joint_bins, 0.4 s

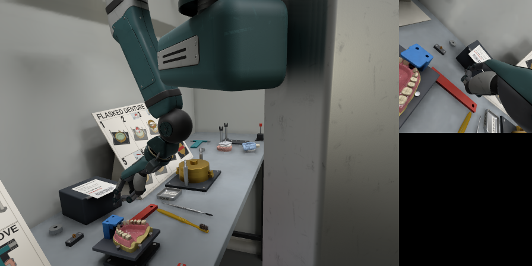R joints -41 73 131 -61 -2, 306 235 51, 2 -2 -100, 73 68 0, 0, tips 33 78 95, 29 110 121, 6 40 64. Torso joints 891. Base. Camera -308 299 364, 91 -35 -22, -37 -93 -4

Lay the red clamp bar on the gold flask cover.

128 128 128 128 128 49 122 90 152 121 127 129 128 129 132 128 128 128 128
